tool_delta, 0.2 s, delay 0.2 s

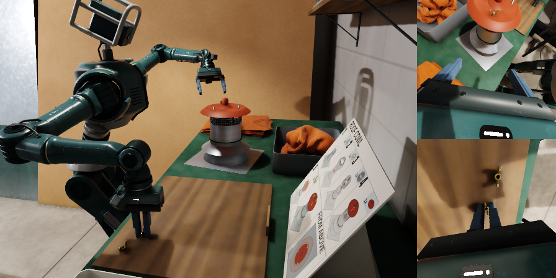R -179 470 650, -1 100 -1, -100 -1 8, 12. L 12 255 1412, 14 69 -71, -98 -1 -20, 104. Base. Camera 1311, -1 33 94, 100 3 0

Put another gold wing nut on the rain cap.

R491495476500500498489 B500500500
